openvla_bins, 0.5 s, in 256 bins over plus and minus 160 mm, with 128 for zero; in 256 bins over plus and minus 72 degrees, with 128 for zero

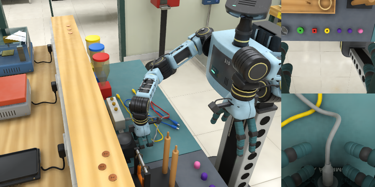R 5 224 1199, 3 81 59, 32 55 -77, 39, tips 19 -27 112, 19 28 112, -19 28 112, -19 -27 111. L 256 112 757, -1 82 57, -31 -55 78, 112, tips 19 66 131, 19 -66 131, -19 -66 131, -19 66 131. Base. Camera 1690, 1 -82 -57

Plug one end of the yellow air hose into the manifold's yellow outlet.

118 69 154 127 151 145 88 128 128 128 128 128 128 128 128 128 128 128 128 128 128 128 128 128 128 255 128 128 128 128 128 128 128 128 128 128 128 128 128 128 128
